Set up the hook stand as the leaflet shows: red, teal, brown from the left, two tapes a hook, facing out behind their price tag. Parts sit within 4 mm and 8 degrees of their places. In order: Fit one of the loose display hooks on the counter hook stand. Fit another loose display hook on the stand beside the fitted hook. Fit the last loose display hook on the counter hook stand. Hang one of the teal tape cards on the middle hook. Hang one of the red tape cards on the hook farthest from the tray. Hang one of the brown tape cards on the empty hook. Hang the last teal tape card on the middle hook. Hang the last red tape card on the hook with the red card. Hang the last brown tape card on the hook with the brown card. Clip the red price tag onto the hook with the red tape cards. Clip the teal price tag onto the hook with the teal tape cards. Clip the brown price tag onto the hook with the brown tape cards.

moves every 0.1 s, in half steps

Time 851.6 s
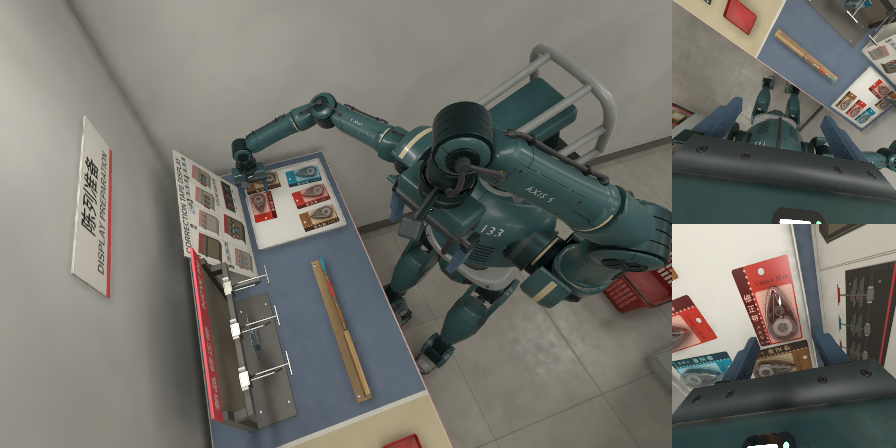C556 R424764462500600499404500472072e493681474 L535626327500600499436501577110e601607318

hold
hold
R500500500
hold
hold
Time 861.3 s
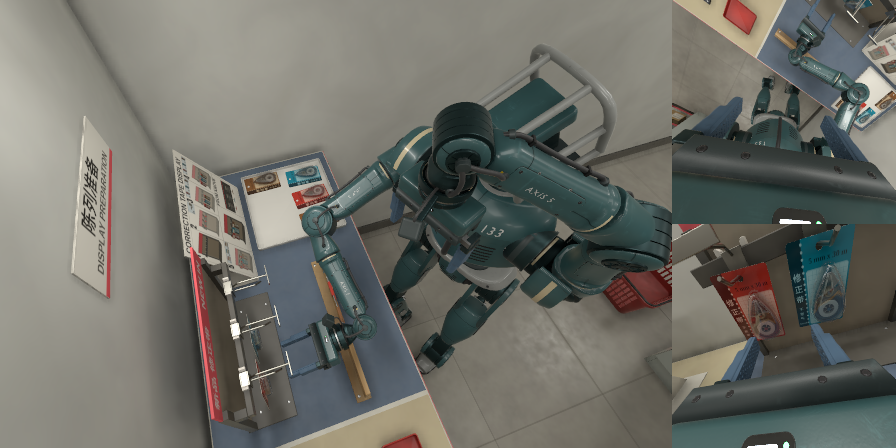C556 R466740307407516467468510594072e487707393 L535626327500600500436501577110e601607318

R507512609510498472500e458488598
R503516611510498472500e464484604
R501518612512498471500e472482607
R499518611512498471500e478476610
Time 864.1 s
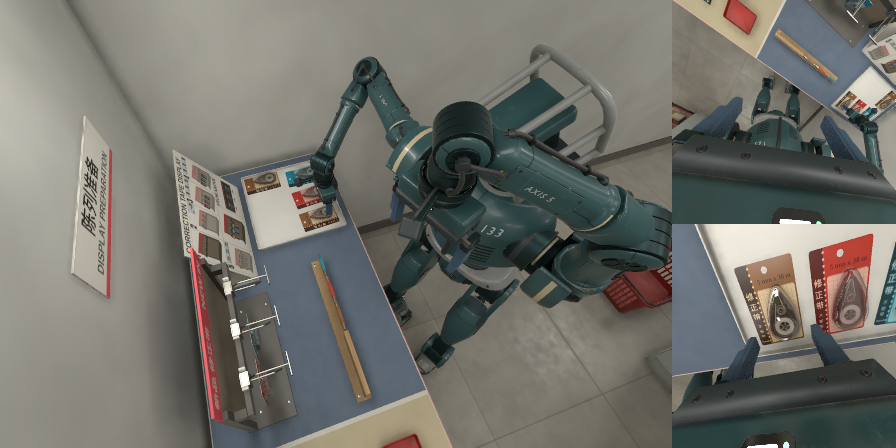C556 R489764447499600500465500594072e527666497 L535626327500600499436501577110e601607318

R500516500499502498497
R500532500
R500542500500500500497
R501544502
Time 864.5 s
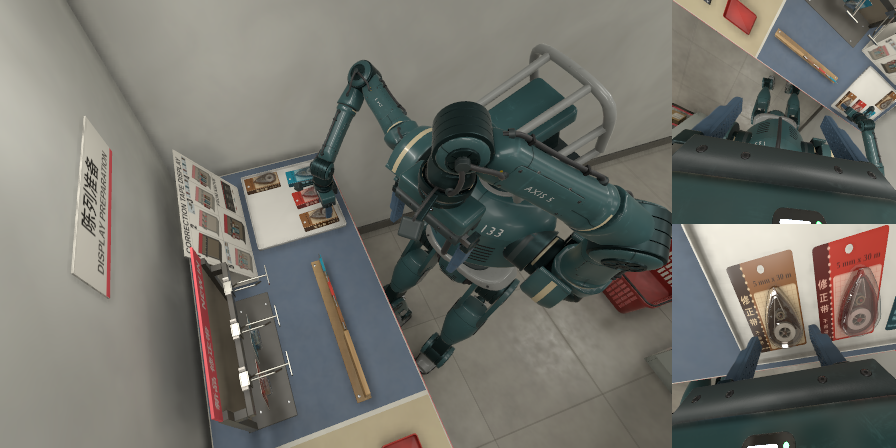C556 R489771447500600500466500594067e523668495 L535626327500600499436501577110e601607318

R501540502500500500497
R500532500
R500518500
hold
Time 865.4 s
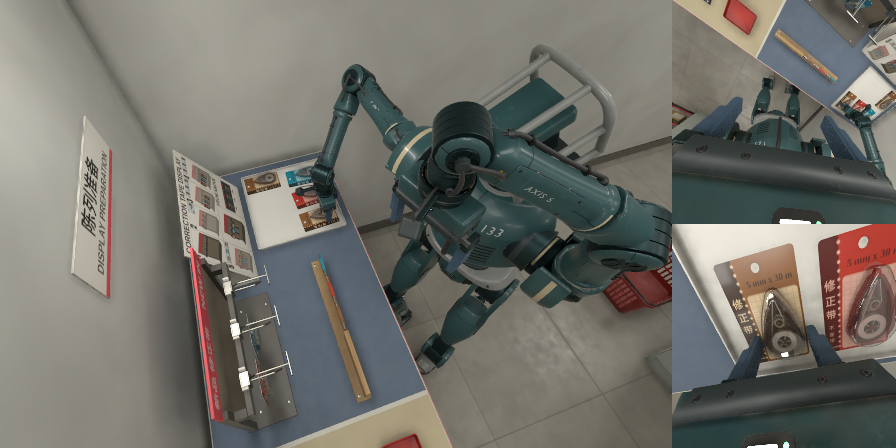C556 R489776447500600500466500594058e518670494 L535626327500600499436501577110e601607318

hold
R500500500500500500497
hold
R500500500500500500497
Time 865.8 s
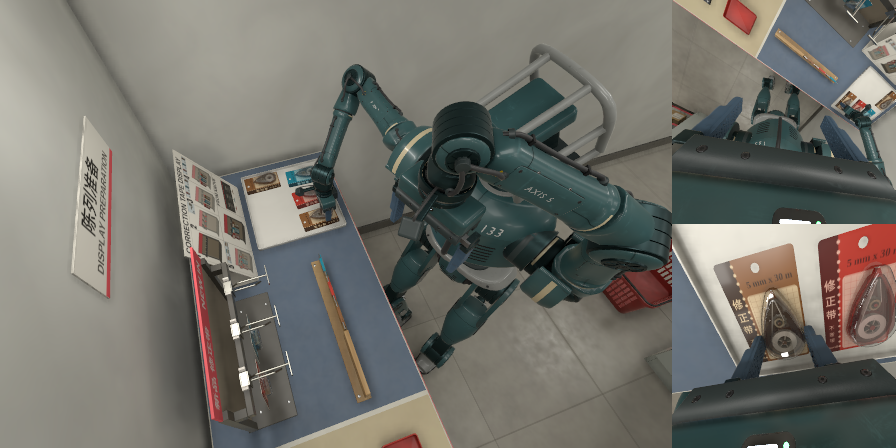C556 R489776447500600500466500594054e518670494 L535626327500600499436501577110e601607318

hold
R500500500500500500497
hold
R498488496499500503497
R495470491498500505500e523498510
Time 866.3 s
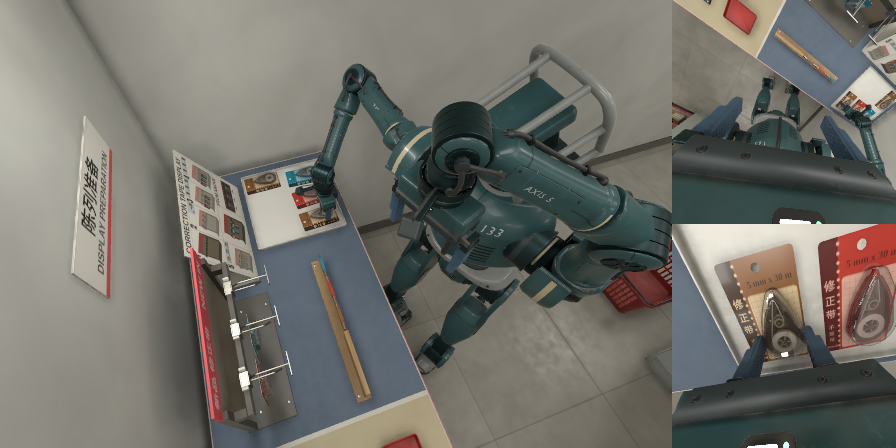C556 R489775447499600500466500594052e519670494 L535626327500600499436501577110e601607318

R488452472496500509500
R477442442491500514497
R466440421491500518500
R461446407492500520500
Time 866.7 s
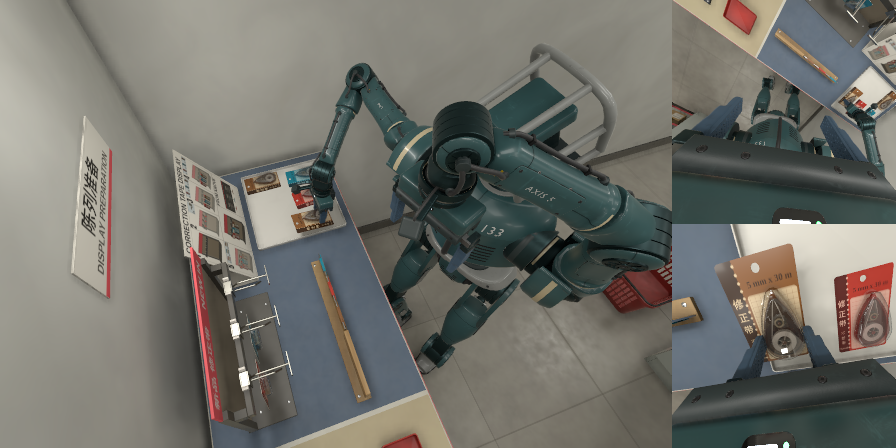C556 R483762433488599494466501594052e521670495 L535626327500600499436501577110e601607318

R460454401490500521500
R459460399489500522500
R460464397488502524500
R463468393487502527500
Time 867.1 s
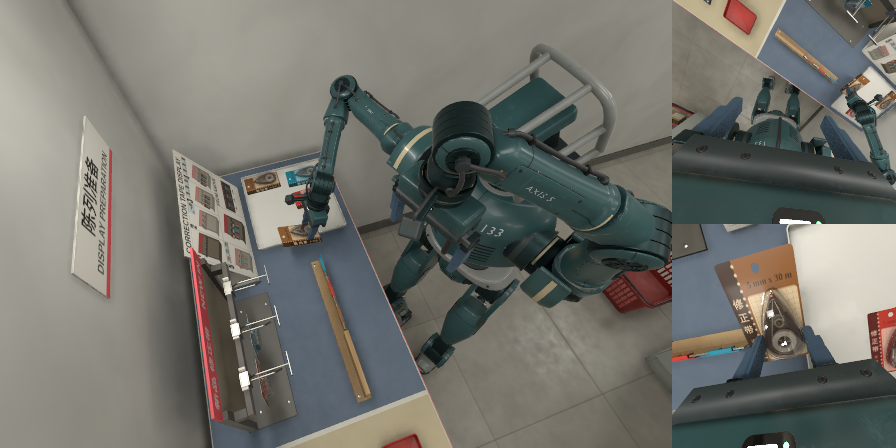C556 R475754411471595487466503594052e509676489 L535626327500600499436501577110e601607318

R466472394486502530500
R470476394484502535500
R477480399484504535500
R484482407484504535500
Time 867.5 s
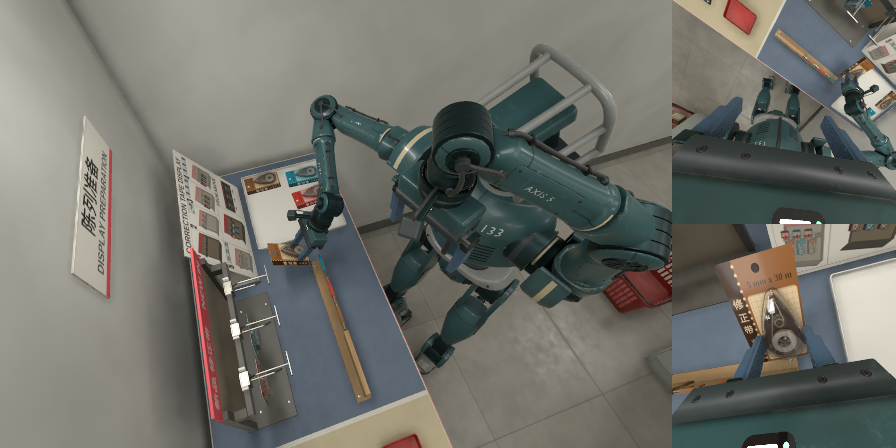C556 R468749389448582478467504594052e494683475 L535626327500600499436501577110e601607318

R485482413484504535500e448534421
R488482421484504535500e454530420
R493482425484506535500
R495484433486506534500
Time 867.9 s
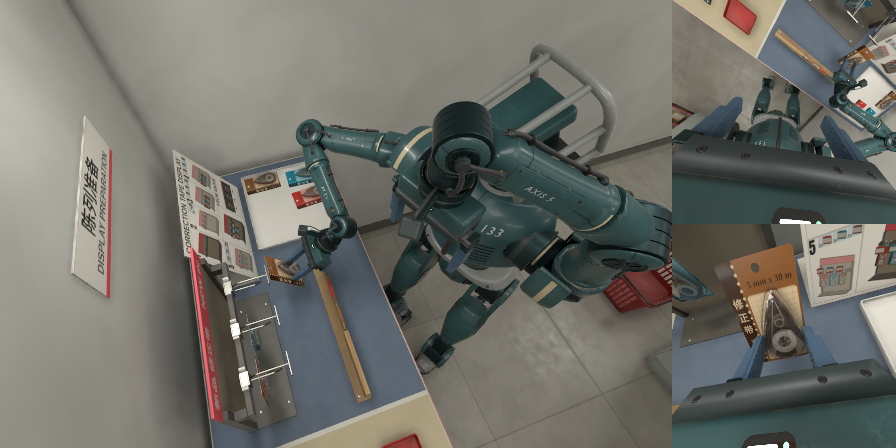C556 R466745372427563473470506595052e483691457 L535626327500600499436501577110e601607318

R495482437484504535500
R496482444484504535500
R493484452484504535500
R490484463484504535500
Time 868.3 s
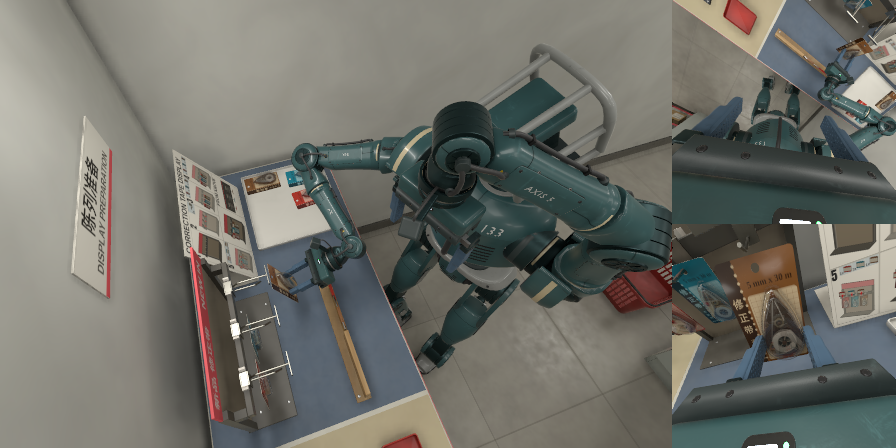C556 R464741360413538470471509595052e480700442 L535626327500600499436501577110e601607318

R489486474487504531500e498520461
R490492485491502522500
R491494491494500514500
hold
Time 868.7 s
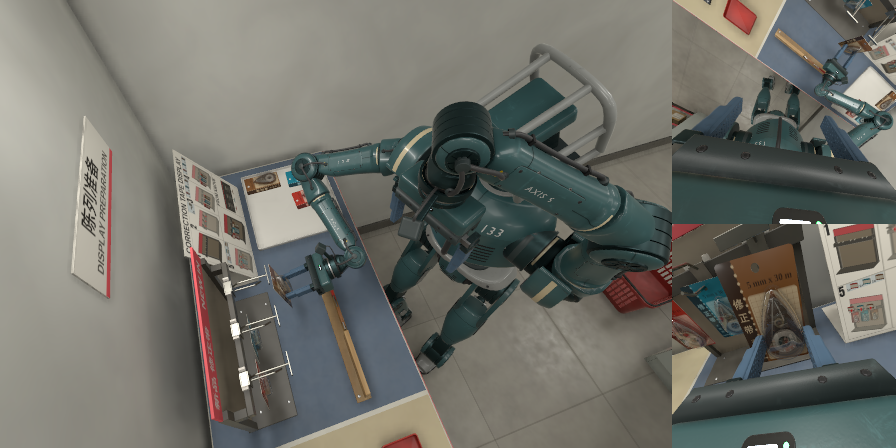C556 R462739357408522469471511595052e480703436 L535626327500600499436501577110e601607318

hold
hold
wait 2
R489498497
R480494492
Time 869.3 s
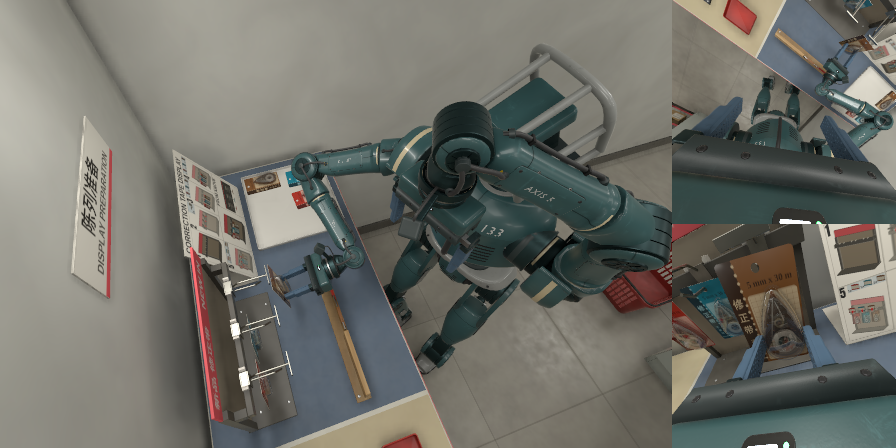C556 R461739356408523469471511595052e480703437 L535626327500600499436501577110e601607318

R475492490
R475492490
R478498493
R485504497
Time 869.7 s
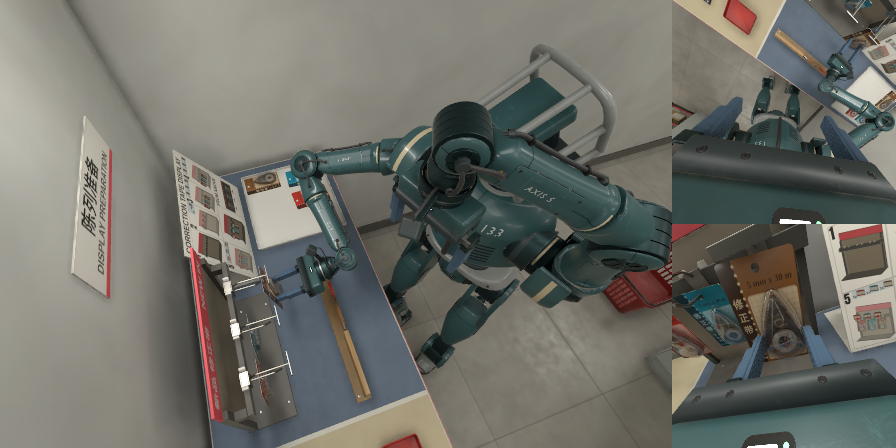C556 R456738355408523469471511595052e479702437 L535626327500600499436501577110e601607318

R488508495
R487510496
R487510496
R487508496
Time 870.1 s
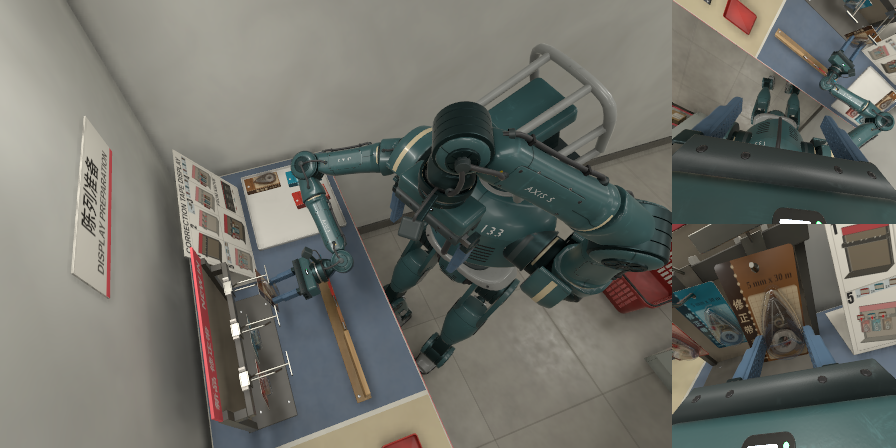C556 R453740354408523469471511595052e479702437 L535626327500600499436501577110e601607318

R486508494
R484508495501500502500e498496492
R473506491498500510500
R461502486494500519500
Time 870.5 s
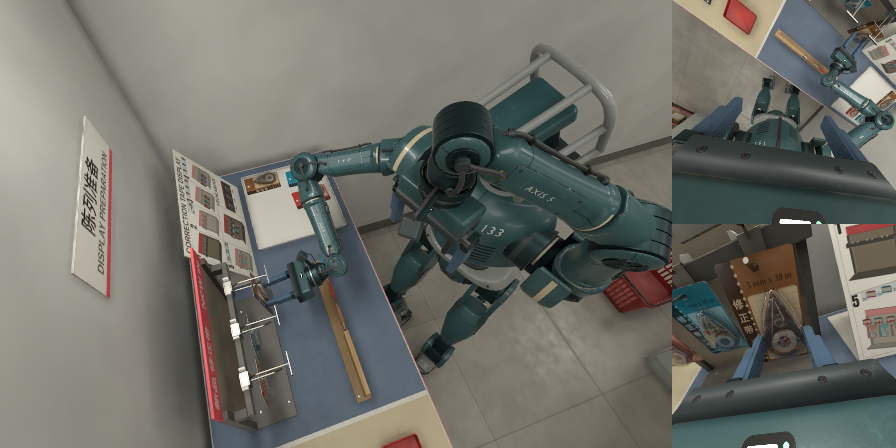C556 R447741352406517469471510595052e479702435 L535626327500600499436501577110e601607318

R456502484492500524500
R453502484492500524500
R460502487494500519500
R472500490497500511500
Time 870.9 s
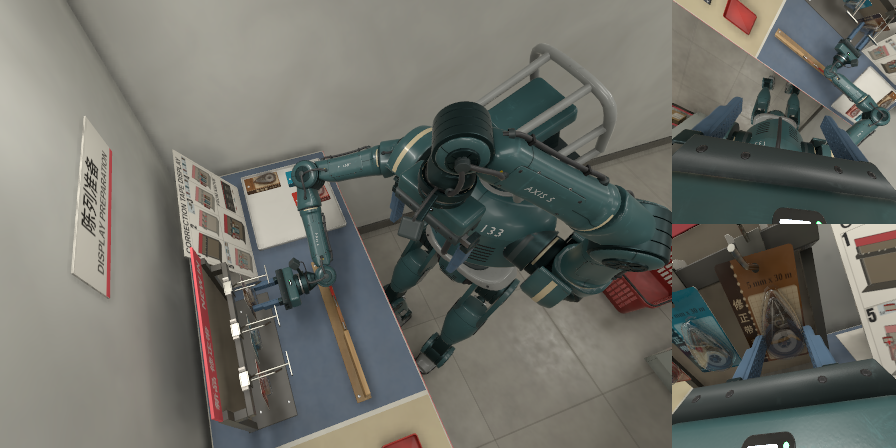C556 R438742349405501469469510595052e480705431 L535626327500600499436501577110e601607318

R487498496498500505500
R497498499498500501500
R500500500e496492497
hold
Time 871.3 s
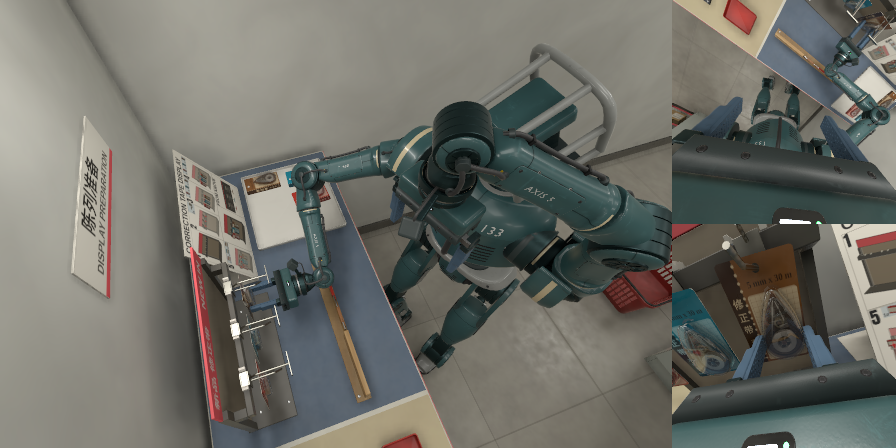C556 R437741349405500469469511595052e480705430 L535626327500600499436501577110e601607318

hold
hold
R500500500500500500520
hold
hold
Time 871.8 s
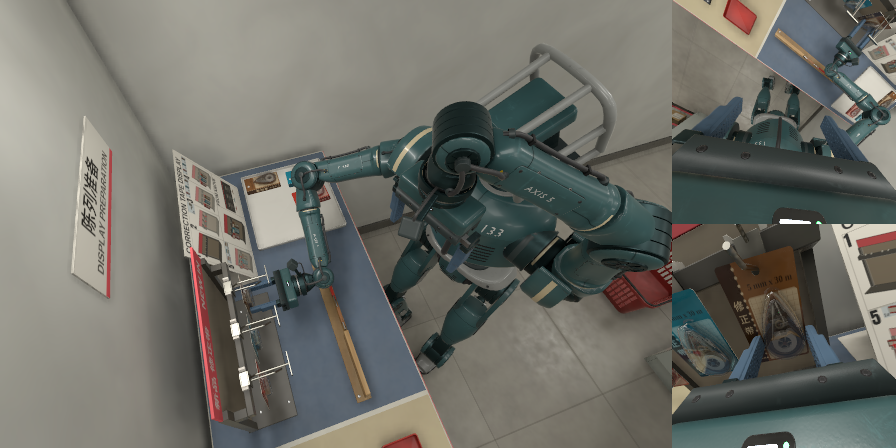C556 R437741348405500469469511595063e480705430 L535626327500600499436501577110e601607318

hold
hold
hold
R511498503
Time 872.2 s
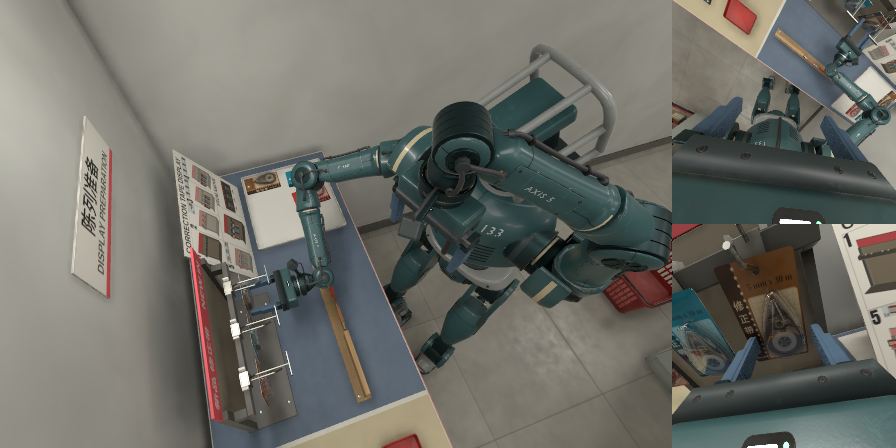C556 R437742348405500469469511595072e480705430 L535626327500600499436501577110e601607318

R528494510
R541490522502500495500
R545492535506500486500
R539498559509500478500
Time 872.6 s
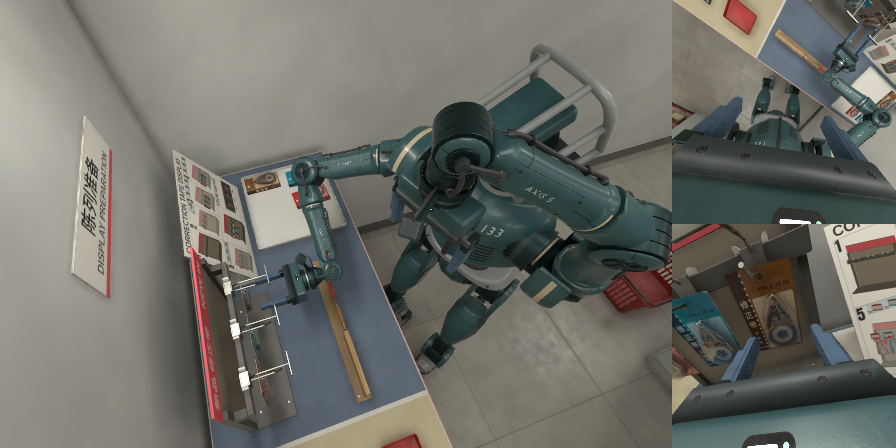C556 R445740353405505469470510595072e480704435 L535626327500600500436501577110e601607318

R530504584510500472500e505462585
R520510600510498472500e513450599
R516512604510498472500
R512512606510500472500
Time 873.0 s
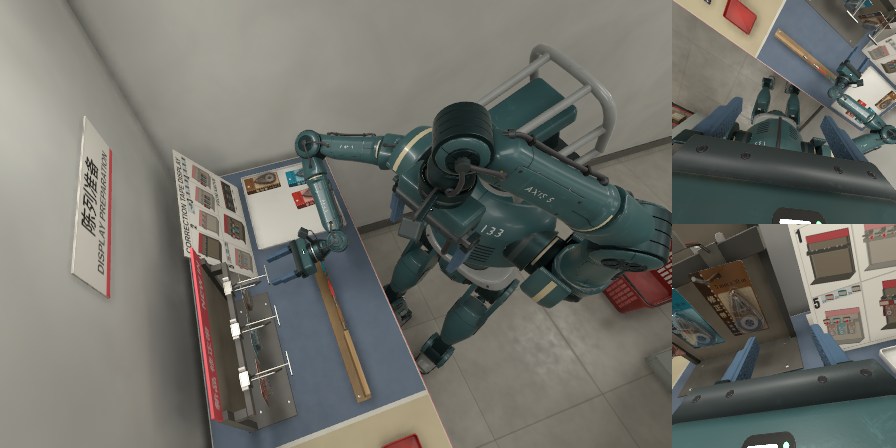C556 R450742371408525469470509595072e483695456 L535626327500600500436501577110e601607318

R508512608510500472500
R507512609511498469500
R508512606511500469500
R508510608511500469500
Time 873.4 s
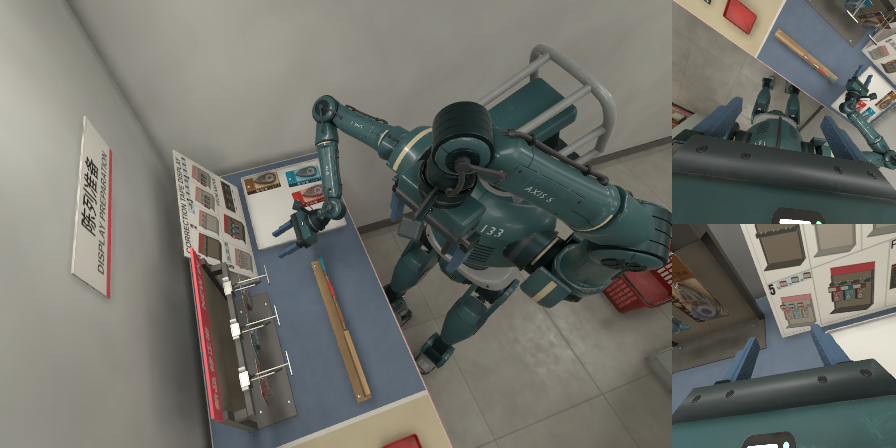C556 R453745397418550472472508596072e498683479 L535626327500600500436501577110e601607318

R509510610511500469500
R509508610513500469500
R511510609513498469500
R514512610512498467500
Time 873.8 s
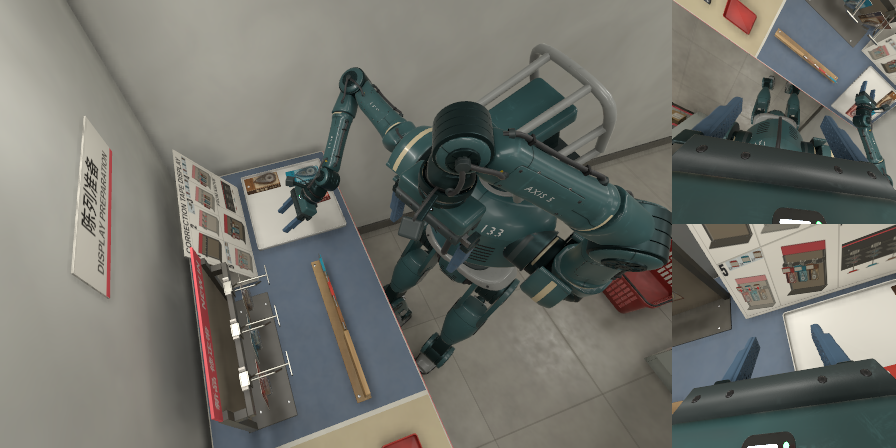C556 R456747421432570476473506596072e519671494 L535626327500600500436501577110e601607318

R517512608512500467500
R519512607513500469500e544430502
R520514609511500469500
R521516606509500470500
